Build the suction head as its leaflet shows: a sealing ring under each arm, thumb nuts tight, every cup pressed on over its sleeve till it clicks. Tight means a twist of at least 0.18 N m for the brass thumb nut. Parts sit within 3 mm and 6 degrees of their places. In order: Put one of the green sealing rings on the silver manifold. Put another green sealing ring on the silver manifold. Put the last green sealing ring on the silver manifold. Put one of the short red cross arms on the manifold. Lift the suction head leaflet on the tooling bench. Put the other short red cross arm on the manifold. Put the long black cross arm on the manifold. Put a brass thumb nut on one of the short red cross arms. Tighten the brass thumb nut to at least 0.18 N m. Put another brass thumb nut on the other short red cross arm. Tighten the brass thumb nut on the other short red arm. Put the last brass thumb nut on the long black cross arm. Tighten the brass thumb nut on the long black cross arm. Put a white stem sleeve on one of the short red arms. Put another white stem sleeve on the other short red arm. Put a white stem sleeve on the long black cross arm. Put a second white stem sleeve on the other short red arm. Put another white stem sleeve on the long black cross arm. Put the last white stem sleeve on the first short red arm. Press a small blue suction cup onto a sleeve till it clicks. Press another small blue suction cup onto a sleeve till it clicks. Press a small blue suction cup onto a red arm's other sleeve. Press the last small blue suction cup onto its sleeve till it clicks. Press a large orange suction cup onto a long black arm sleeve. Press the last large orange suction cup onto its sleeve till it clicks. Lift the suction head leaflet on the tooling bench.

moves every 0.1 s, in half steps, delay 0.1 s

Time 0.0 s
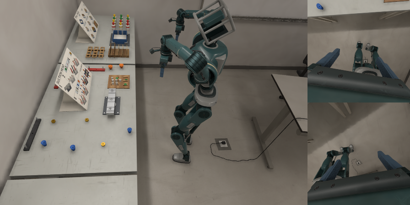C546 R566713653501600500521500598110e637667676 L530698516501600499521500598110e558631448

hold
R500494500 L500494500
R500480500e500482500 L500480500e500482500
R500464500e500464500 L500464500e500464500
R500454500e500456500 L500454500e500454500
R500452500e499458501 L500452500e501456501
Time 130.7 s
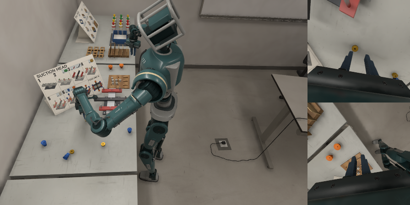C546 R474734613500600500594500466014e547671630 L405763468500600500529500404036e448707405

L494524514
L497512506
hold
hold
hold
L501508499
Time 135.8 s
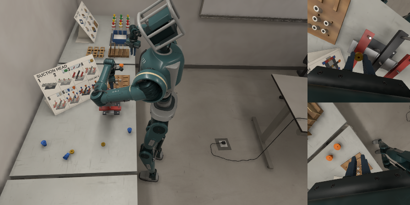C546 R474734613500600500594500466014e547671630 L440754530500600500533500405024e437705456

L500510500
L500510500
L500510500
L500510500
L500510500
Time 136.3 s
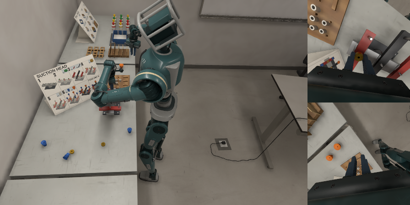C546 R474734613500600500594500466014e547671630 L440756530500600500533500405024e437706455

L500510500
hold
L500500500
hold
hold
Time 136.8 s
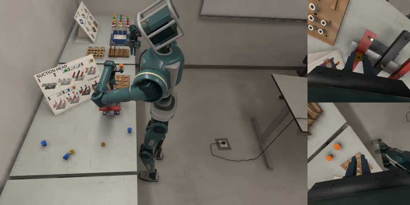C546 R474734613500600500594500466014e547671630 L440757531500600500533500405024e438706455

hold
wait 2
L500500500500508500500
L500500500500548500500
L500500500500594500500
L500500500500616500500
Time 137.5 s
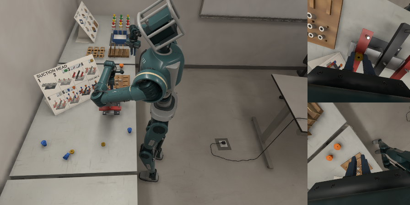C546 R474734613500600500594500466014e547671630 L440757531500600500509500400024e437705455

L501500501500620500500
L501500501499618501500
L501500501500620500500
L501500501500620500500
L501500501500620500500
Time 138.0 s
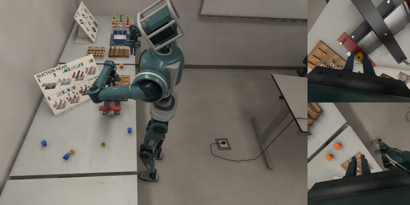C546 R474734613500600500594500466014e547671630 L440758530500600500415500447024e434698456

L503500503500620500500
L503500503499620501500
L503500503499620501500
L504500501500620500500
L504500501500620500500
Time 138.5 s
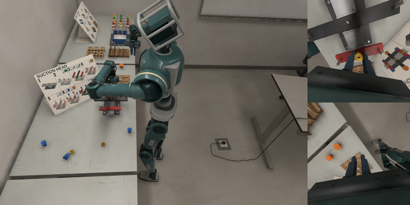C546 R474734613500600500594500466014e547671630 L440758530500600500415500553024e432692457

L503500500499620499500
L503500500499622499500
L501500499500620500500
L501500499499620499500
L500500500497620500500
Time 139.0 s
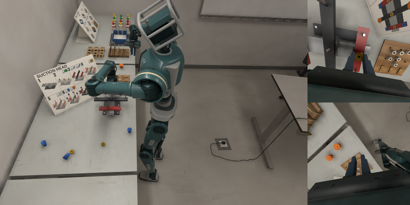C546 R474734613500600500594500466014e547671630 L440758530500600500509500600023e431687458

L500500500499620501500
L500500500499620501500
L500500500497620500500
L500500500497606500510
L501500501500522500500
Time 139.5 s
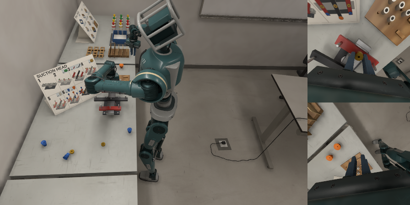C546 R474734613500600500594500466014e547671630 L440758530500600500589500546023e431683458

L501500501500432500500
L500500500500388500500
L500500500500380500500
L500500500500380500500
L499500501500380500500e503518494
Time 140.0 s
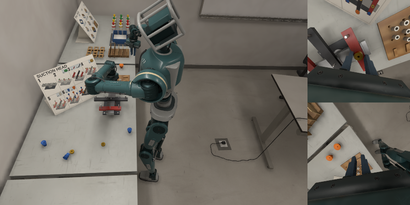C546 R474734613500600500594500466014e547671630 L441758530500600500558500582033e431685458

L499500501500380500500
L500500500500380500500
L500500500500378500500
L500500500500378500500
L499500501501380501500
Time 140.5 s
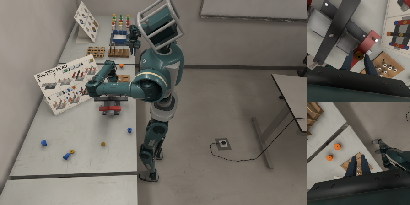C546 R474734613500600500594500466014e547671630 L441758531501600499442501582033e432689457

L499500501501380501500
L500502500500380500500
L497500500500380500500
L500500500500380500500
L499500499501380501500e508528494
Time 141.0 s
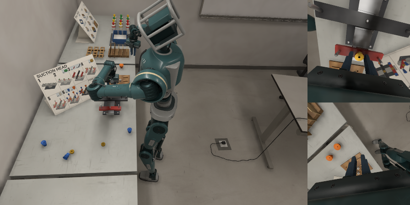C546 R474734613500600500594500466014e547671630 L440758531501600500401501485033e433694457

L500502500501380501500
L499500499500380500500
L500500500500380500500
L500500500500380500500
L500500500500380500500
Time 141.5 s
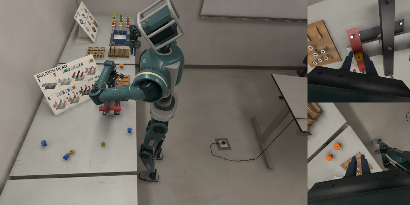C546 R474734613500600500594500466014e547671630 L440758530500600500470500405033e435701456

L500500500501380501500
L501502499500380500500
L501500499500380500500
L501500499500380500500
L501500499500396500481
